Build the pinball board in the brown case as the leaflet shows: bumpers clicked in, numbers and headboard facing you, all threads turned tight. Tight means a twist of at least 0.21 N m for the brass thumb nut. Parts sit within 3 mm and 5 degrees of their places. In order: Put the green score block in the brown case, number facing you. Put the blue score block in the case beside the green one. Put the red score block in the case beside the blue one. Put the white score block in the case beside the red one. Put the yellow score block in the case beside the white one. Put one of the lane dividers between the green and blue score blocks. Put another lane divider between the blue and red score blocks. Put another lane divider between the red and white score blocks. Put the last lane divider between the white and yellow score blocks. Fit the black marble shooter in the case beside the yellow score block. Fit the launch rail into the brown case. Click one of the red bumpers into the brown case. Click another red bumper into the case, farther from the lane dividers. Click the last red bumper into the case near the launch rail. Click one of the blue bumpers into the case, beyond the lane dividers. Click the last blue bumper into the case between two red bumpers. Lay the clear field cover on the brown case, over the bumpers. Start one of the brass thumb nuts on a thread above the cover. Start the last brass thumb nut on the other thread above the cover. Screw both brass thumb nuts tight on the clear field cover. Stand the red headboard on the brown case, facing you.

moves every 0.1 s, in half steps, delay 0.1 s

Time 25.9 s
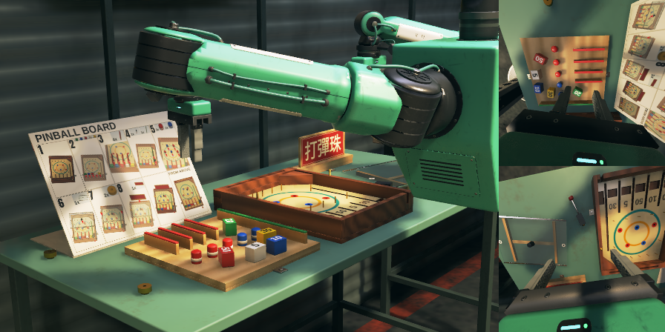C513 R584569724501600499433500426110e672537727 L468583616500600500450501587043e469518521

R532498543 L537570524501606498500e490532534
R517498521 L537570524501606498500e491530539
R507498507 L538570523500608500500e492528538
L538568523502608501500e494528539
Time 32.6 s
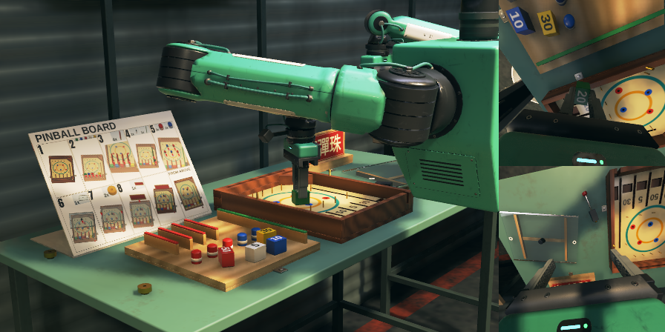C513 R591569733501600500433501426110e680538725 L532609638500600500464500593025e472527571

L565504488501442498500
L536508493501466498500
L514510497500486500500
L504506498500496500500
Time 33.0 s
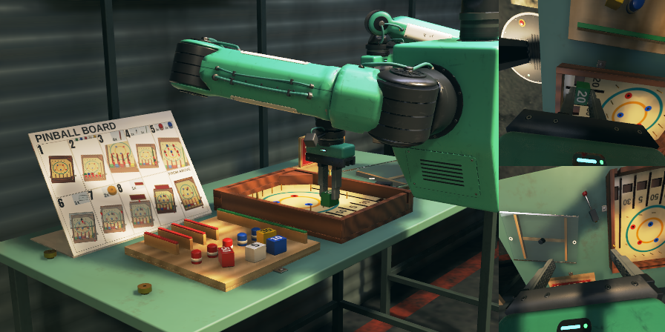C513 R591569733501600500433501426110e680538725 L547610636500600500428500569025e476527581

hold
hold
hold
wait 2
L500502493
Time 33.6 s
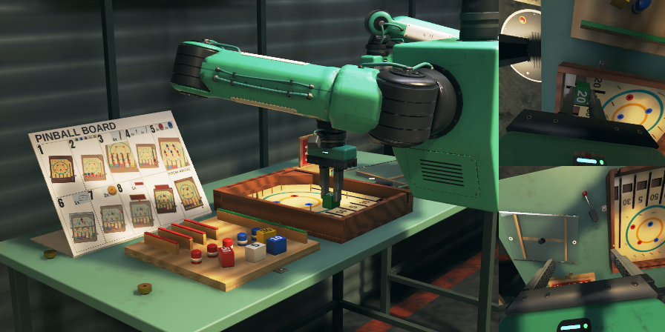C513 R591569733501600500433501426110e680538725 L547611636500600500427500568025e477528581

L500506488499500497500
L501520491
L501536496
L499544497
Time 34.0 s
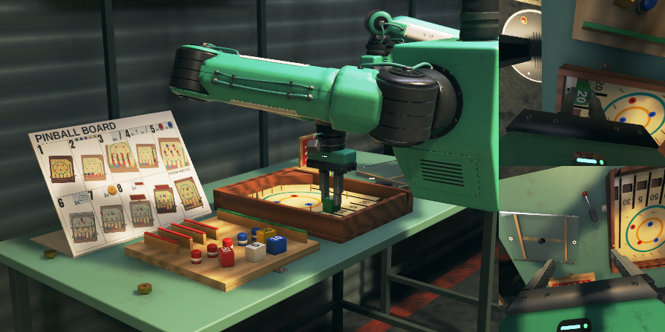C513 R591569732501600500433501426110e680538725 L548615635502600500427501568025e476529581

L501544498
L499536497
L501526496
L499516497
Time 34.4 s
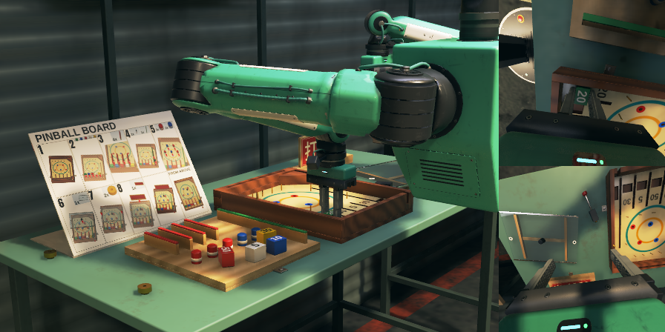C513 R591569733501600500433501426110e680538725 L547623635501600500427501568025e476536582

L501512498
hold
hold
L499500497
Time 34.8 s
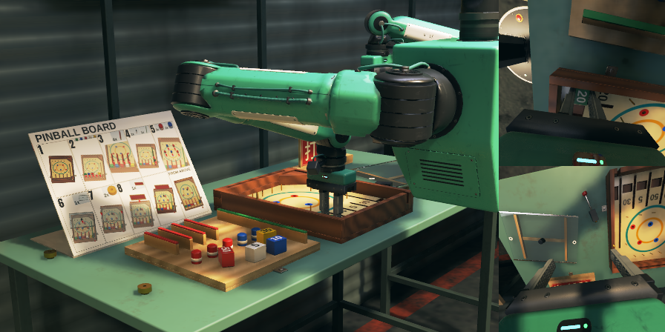C513 R591569733501600500433501426110e680538725 L548626635501600500427501568025e476538583

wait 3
L499498497500500500510
L499498497500500500509e500494500
Re497496501
hold
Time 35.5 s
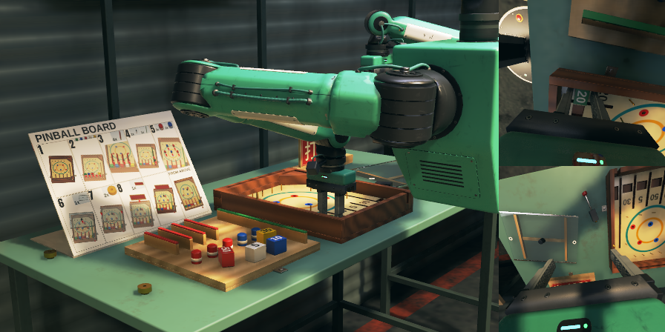C513 R591569732501600500433501426110e680538725 L547626635502600500427501568034e476537583

L501492498
L499486497
L498464496
L496440492
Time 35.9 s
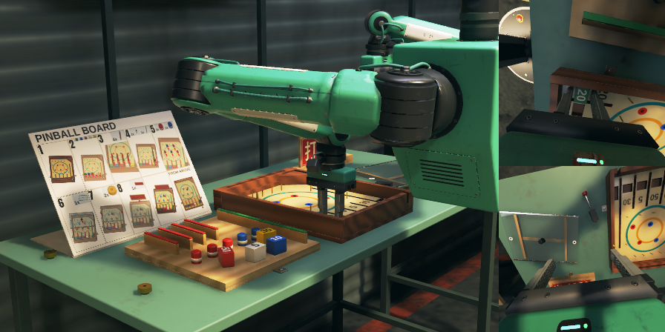C513 R591569733501600500433501426110e680537725 L547623635501600500427501568034e476536583

L485432478
L468446457500502500500
L444470432500506500506
L424488409500508500500e463488375
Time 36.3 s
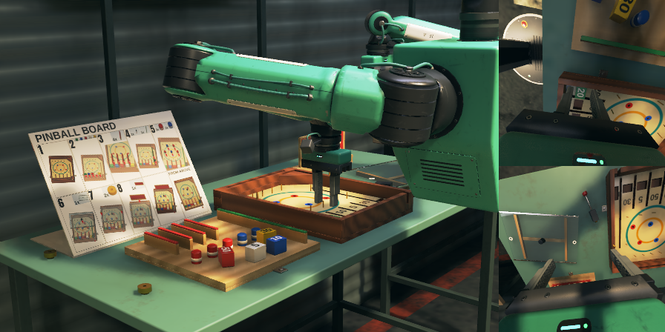C513 R591569733501600500433501426110e680537725 L542612629501600500428501569034e473528575

L412504397500508500500e465496353
L410514393500508500500e474506339
L417522400500508500500e487516345
L429524412499506502500e499518367
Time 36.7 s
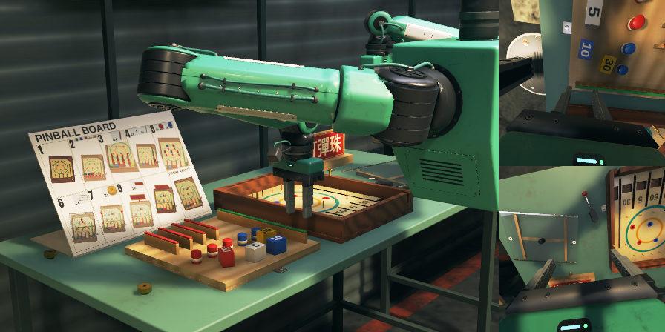C513 R591569732501600500433501426110e680537725 L524613608501600500432501573040e466527544

L446522436499506502500
L469514463
L488506482
hold
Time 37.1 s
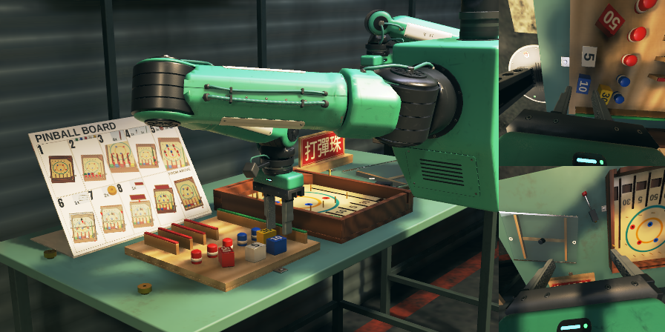C513 R591568732501600500433501426110e680537725 L514617597501600500434500575040e467531522

L499500497
hold
hold
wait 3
L497504498
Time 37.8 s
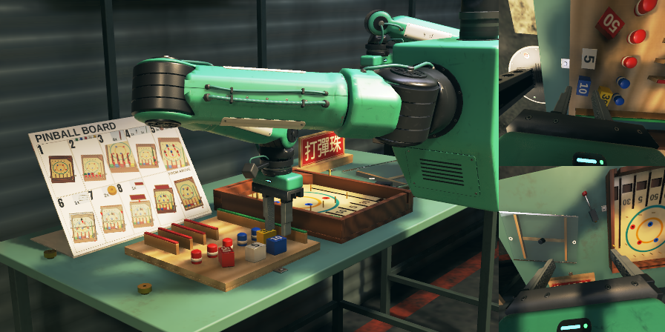C513 R591569732501600500433501426110e680537725 L514617596501600500434500575040e467531521

L494514498
L494526498499500502500
L498532499
L500526500500500500500
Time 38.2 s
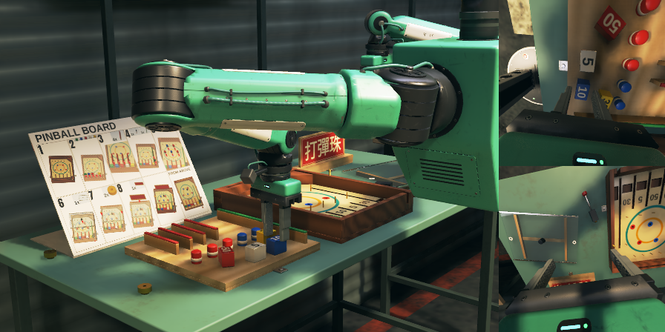C513 R591568732501600500433501426110e680537725 L513621596500600499434501575040e467533522

L501514498
L501504498
hold
L501500498
L501500498500500500460
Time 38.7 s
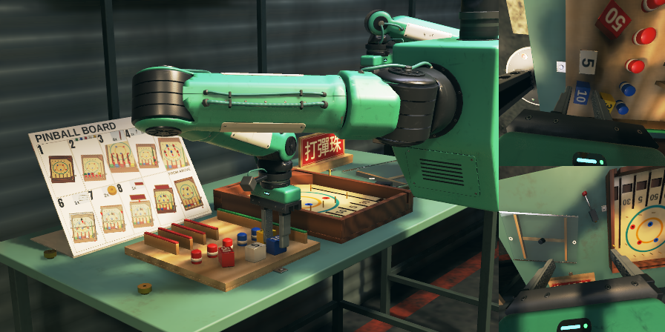C513 R591569732501600500433501426110e680537725 L513624596500600499434501575040e466535523

hold
hold
hold
hold
hold
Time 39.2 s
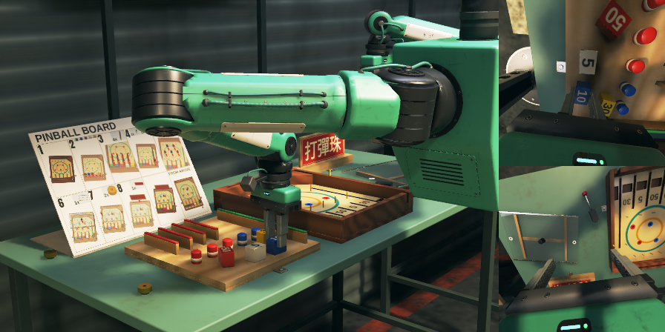C513 R591569732501600500433501426110e680537725 L513624596500600499434501575025e466535523

L501492498
L501482498
L508468506
L518454517e501474527
L537444539500498500500e498462561
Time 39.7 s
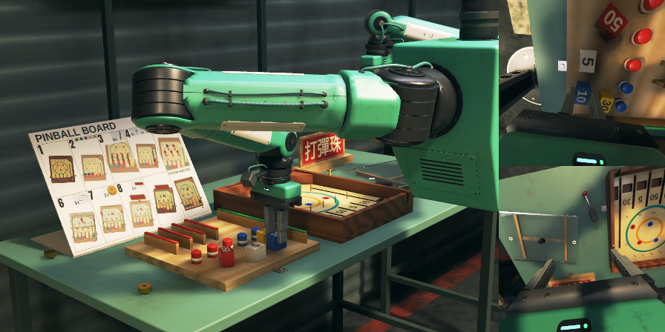C513 R591569732501600500433501426110e680537725 L513621597500600499434501575025e466533523

L554440560500496500500
L574456580500494500500
L584476591500494500500e512484649
L589490597501494498500e527492659
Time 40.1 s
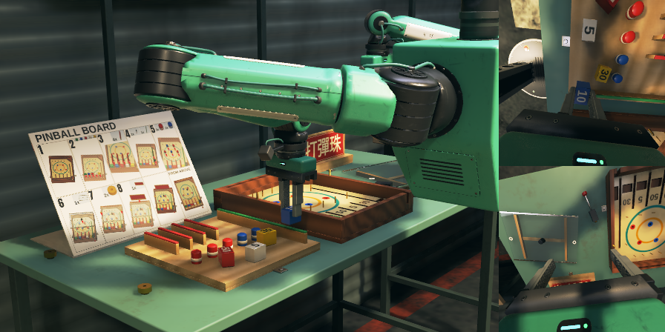C513 R591569732501600500433501426110e680537725 L524610609500600499432501574025e466526541

L589496597501494498500e537500651
L589500594503494499500e547508643
L585500592503494499500e550510627
L574504580503494499500e549512604
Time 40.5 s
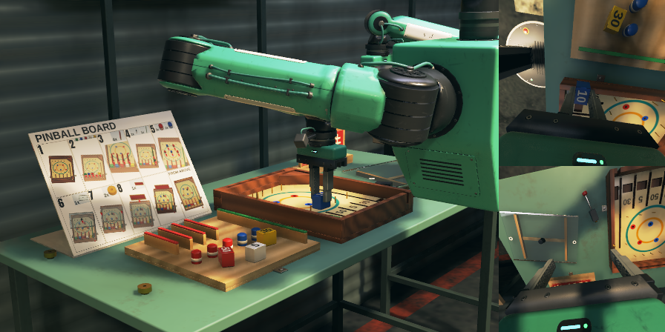C513 R591569733501600500433501426110e680537725 L543609629500600499429501571025e474525574

L557516562e543518581
L534538539503498499500e526528551
L517556521501498498500
L506550506
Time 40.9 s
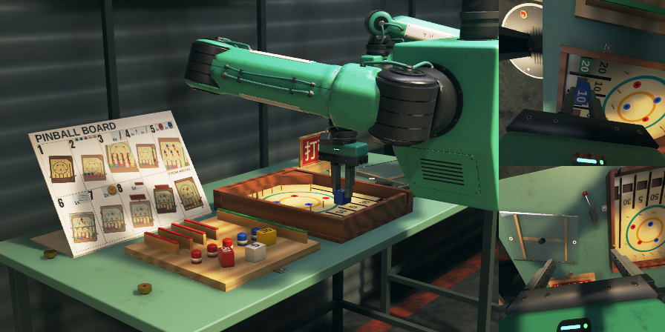C513 R591569733501600500433501426110e680537725 L556613643501600499427501568025e483528592

L501530498
L499512497
hold
hold
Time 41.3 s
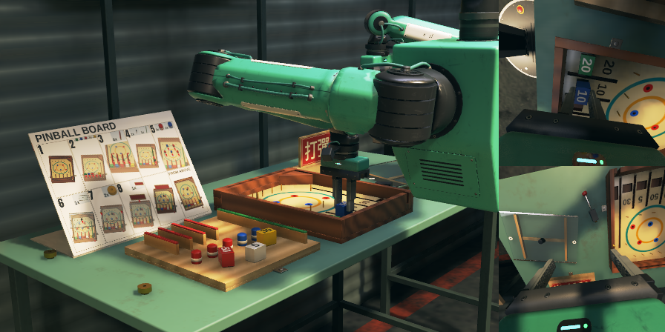C513 R591569732501600500433501426110e680537725 L557620644501600500427501568025e484534594

hold
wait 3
L499504497
L501510496499500502500
L501516496
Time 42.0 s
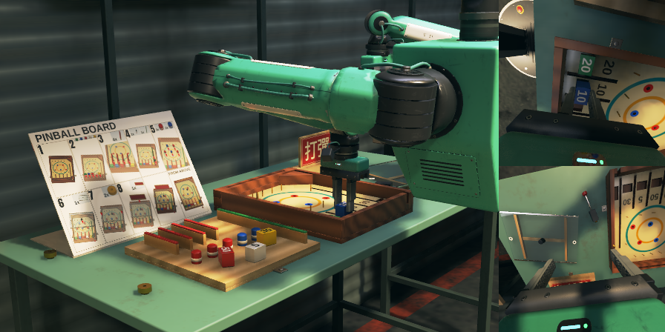C513 R591569733501600500433501426110e680537725 L557621644501600500427501568025e484534594

L501518498
L501516498
L499512497
L499506497
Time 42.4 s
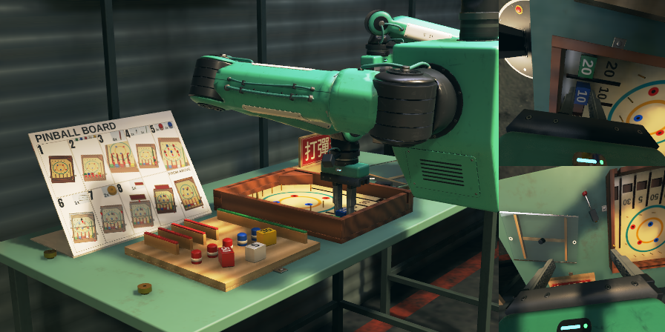C513 R591569733501600500433501426110e680537725 L557625644501600499427501568025e484536595

hold
hold
hold
L499498497500500500510
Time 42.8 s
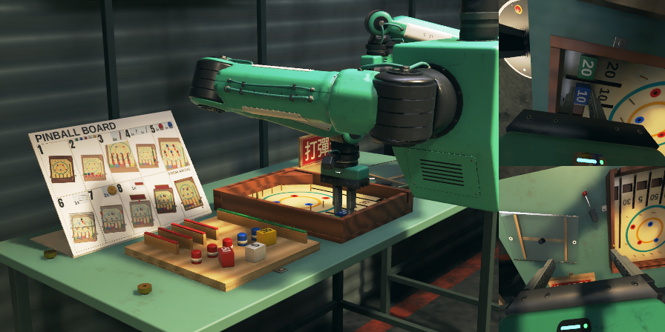C513 R591569733501600500433501426110e680537725 L557626644501600499427501568025e484537595

L499498497500500500509
hold
hold
L501494498
L501484498
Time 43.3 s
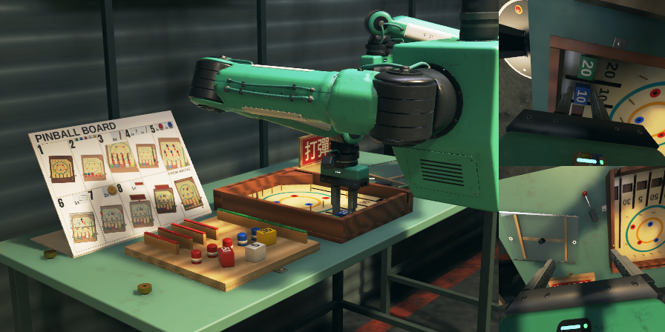C513 R591569733501600500433501426110e680537725 L557625644501600499427501568034e484537595

L499464494502502501500
L495438489502506501500
L479432477500520500500e485454468
L458448458498538499500e468458440
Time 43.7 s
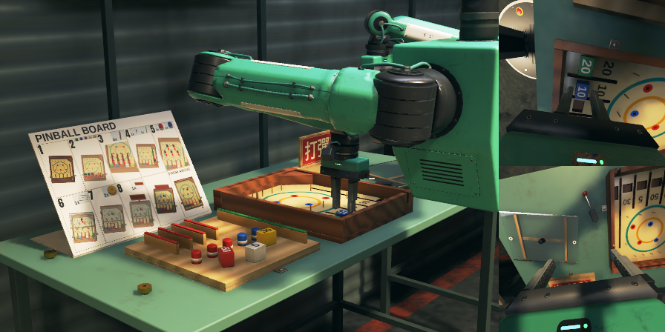C513 R591569733501600500433501426110e680537725 L556618644500600500428500569034e483532593

L434470437498558499509
L413486418500574500500
L403494407500586500500
L401498403500590500500e454494355
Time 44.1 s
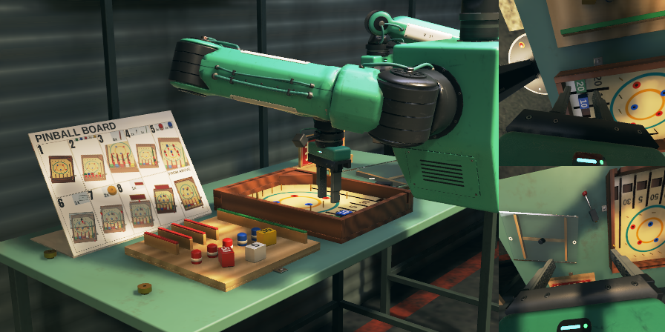C513 R591569733501600500433501426110e680537725 L543611632500600499460501592043e474526576

L401500403498590499500e466492348
L400500405500592500500e481496344
L400500405500592500500
L400500405499592502500
